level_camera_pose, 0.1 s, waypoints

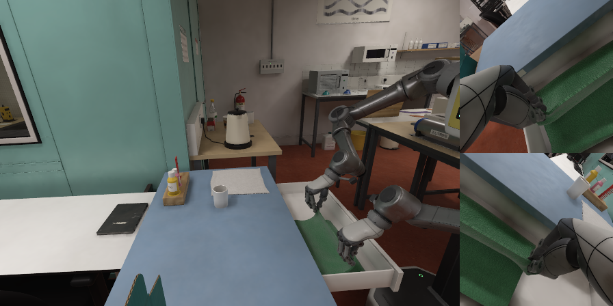R 343 595 837, 2 100 1, -100 2 -5, 0, tips 17 45 135, 25 56 136, 5 53 136, -11 51 132. L 357 595 574, 3 100 0, 100 -3 5, 0, tips 17 -43 135, 25 -54 136, 6 -54 137, -11 -51 132. Base. Camera 1381, -2 36 93, 100 4 0
R586649459502600501400502495000t500500500i500500500m500500500r500500500 L589649393503600500600497505000t500500500i500500500m500500500r500500500 B500500500

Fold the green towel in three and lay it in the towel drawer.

R595656460502600500400502495000t505536481i495478489m500489493 L598656394507600500600493505000t505464483i495520490m499513493r500499500 B499500500
